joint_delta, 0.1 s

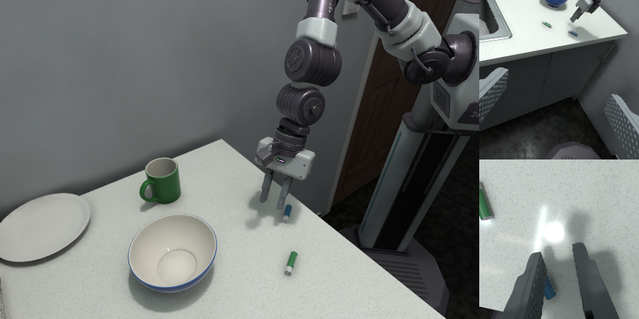R joints -13 133 -31 118 -22 2 -37, 392 -549 52, 31 -16 -94, -35 -93 5, 28. L joints 87 50 -38 142 -61 18 -58, 356 24 286, 13 -86 -49, -99 -15 1, 104. Torso joints 693. Camera 854 -561 536, -78 -10 -62, -13 99 1

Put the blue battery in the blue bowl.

R552509470567504490427500 L500499499498499500498500
